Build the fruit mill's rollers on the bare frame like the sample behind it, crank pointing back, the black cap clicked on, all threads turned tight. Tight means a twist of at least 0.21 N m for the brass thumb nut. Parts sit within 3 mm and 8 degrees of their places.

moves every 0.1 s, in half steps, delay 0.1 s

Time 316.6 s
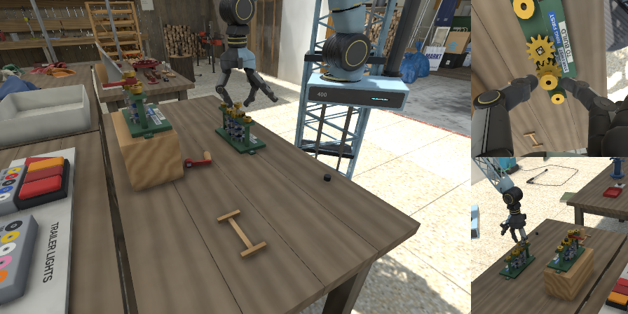C531 R504568455500600500599500515035t500469676i530624657m500528678r470623659e574417497

R500500500500506500500t500504500m500496500
R500500500500504500500t500499500m500496500
R502500501500508500500t500499500m500496500
R502500501500526500500m500496500
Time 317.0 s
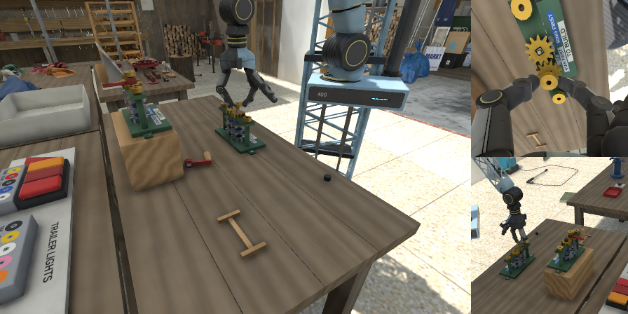C531 R504568455500600500599500511028t500472676i530624657m500523678r470622660e574417497

R500500500500548500500t500503499m500498499
R498500499500568500500t500508498i500496504m500491497r500500499
R499500502500582500500t500513496i500493506m500484493r500496503
R500500500500586500500t500512496i500493506m500482493r500493506
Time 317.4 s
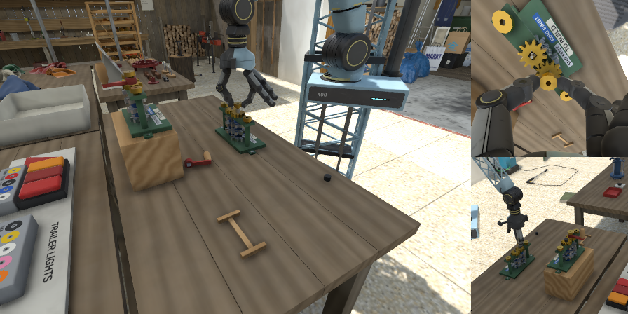C531 R504569455500600500596500474024t500474675i530623659m500521677r470620662e575417496

R500500500500588500500t500512496i500492506m500481493r500494505
R499498502500588500500i500492506r500495503
R499498502500590500500i500492506r500496503
R499500502500590500500i500492505r500498501
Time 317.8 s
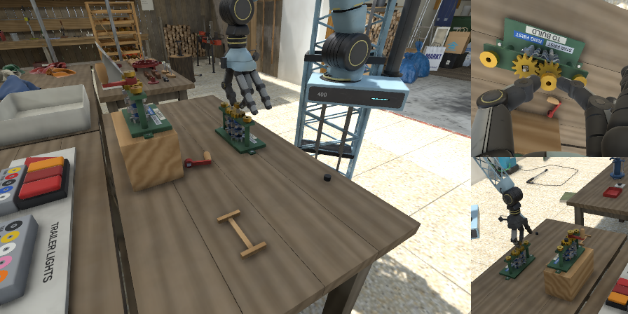C531 R504569455500600500562500422022t500475675i530613666m500520677r470609670e576417493

R499500502500588500500i500492505
R501498503500588500500i500492505
R501498503500588500500i500492504r500496502
R501500503502590501500r500494503
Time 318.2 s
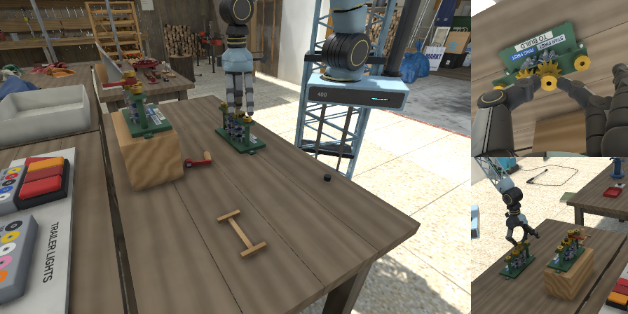C531 R504569455500600499503499400022t500475675i530603673m500521677r470608670e577417491

R501500503502590501500i500496502r500494503
R501498503500582500500i500496502r500494503
R501498503500552500500i500496502r500494503
hold
